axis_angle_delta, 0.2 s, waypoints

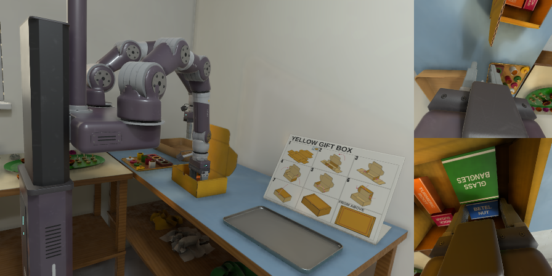R 409 -34 19, 0 0 -100, -11 -99 0, 74. L 547 213 184, -2 0 -100, -99 12 2, 29. Base. Camera -280 -881 435, 64 75 -18, 77 -63 9

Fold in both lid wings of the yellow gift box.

right position: 0.0 0.0 0.9
left position: 0.0 0.0 0.0; rotation: 0.97 -0.24 0.00 0.1
base: 0.0 0.0 0.0
